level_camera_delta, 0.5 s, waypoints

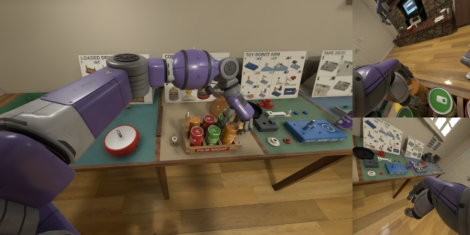R 498 215 -8, 0 100 0, 75 0 66, 22, tips 15 28 125, 23 65 125, 6 65 125, -10 40 66. L 224 352 308, 0 100 1, -75 -1 66, 46, tips 15 -13 124, 24 -74 126, 6 -74 125, -10 -43 56. Base. Head 29 44. Camera 484, 0 69 72, 100 0 0

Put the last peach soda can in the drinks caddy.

R500500500t500500500i500501501m500500500r500500500 L500520500500500500485t501483498i499507499m500510497r500500500 B500500500
